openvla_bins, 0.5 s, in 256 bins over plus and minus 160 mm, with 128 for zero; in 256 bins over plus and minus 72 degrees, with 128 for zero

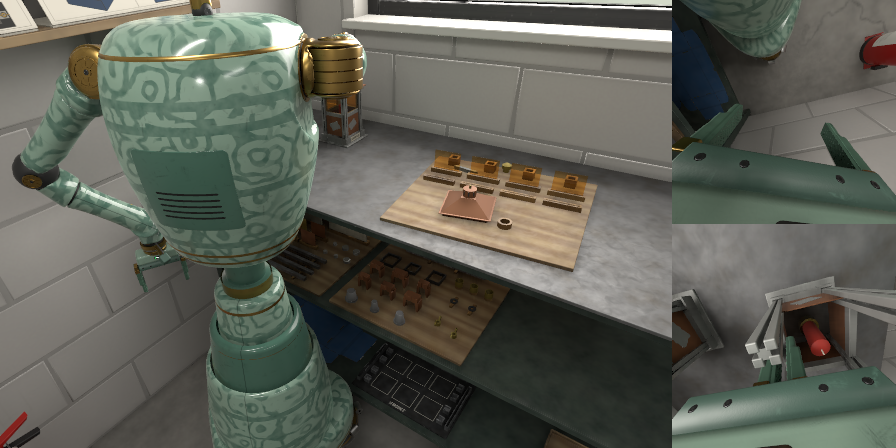R -143 -317 1471, 6 84 54, -61 46 -64, 8. L -510 172 1359, 5 84 55, -91 27 -33, 110. Base. Camera 1497, -6 -84 -54

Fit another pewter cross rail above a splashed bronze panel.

128 128 129 128 128 128 55 128 128 128 128 128 128 255 128 128 128
